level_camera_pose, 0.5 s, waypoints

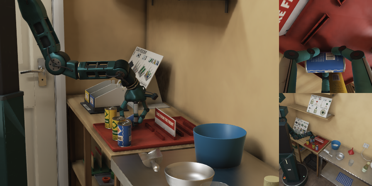R -15 551 1913, 0 100 0, -83 0 -55, 51, tips 0 -25 150, 22 13 151, -44 26 153. Base. Camera 587, 0 22 98, 100 -1 0
R496638728500600500417500445051t500500500i500500500m500500500 B500500500

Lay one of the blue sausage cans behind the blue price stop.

R495620737499600500422499438036t500507497i481491492m526485494
